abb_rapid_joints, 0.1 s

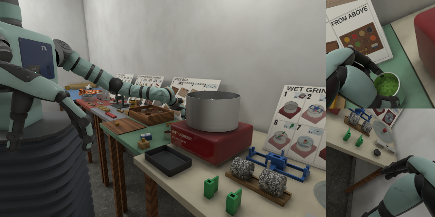R joints 31 140 -58 138 83 -13 46, 310 -429 261, 0 0 -100, 100 0 0, 81, tips 13 -10 103, 18 89 104, 3 90 105. L joints 51 27 -38 57 33 -67 107, 672 232 52, 26 -26 -93, -71 -71 0, 24, tips 13 -13 104, 13 -64 105, 6 -36 59. Torso joints 302. Base. Camera 445 -671 364, 10 97 -24, 99 -10 -2
T_ROB_R: MoveAbsJ [30.6,139.8,-57.7,138.0,83.2,-13.4,45.7], vmax, fine, tool0;
T_ROB_R: g_MoveTo 80.6;
T_ROB_R: Set_thumb [12.6,-10.3,103.3];
T_ROB_R: Set_index [17.8,89.0,104.3];
T_ROB_R: Set_middle [3.4,89.6,105.3];
T_ROB_L: MoveAbsJ [50.6,26.8,-37.8,56.5,32.7,-67.1,107.4], vmax, fine, tool0;
T_ROB_L: g_MoveTo 24.2;
T_ROB_L: Set_thumb [12.9,-13.3,104.3];
T_ROB_L: Set_index [13.0,-63.7,105.0];
T_ROB_L: Set_middle [5.6,-36.4,58.5];
Set_torso [301.7];
Set_base [0.0,0.0,0.0];

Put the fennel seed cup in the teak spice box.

T_ROB_R: MoveAbsJ [30.5,140.0,-57.6,138.1,83.6,-13.3,45.3], vmax, fine, tool0;
T_ROB_L: MoveAbsJ [51.2,30.0,-36.6,63.9,37.7,-74.9,108.9], vmax, fine, tool0;
T_ROB_L: g_MoveTo 9.8;
T_ROB_L: Set_thumb [13.8,-22.7,103.4];
T_ROB_L: Set_index [14.0,-54.2,104.1];
T_ROB_L: Set_middle [5.6,-36.4,56.8];
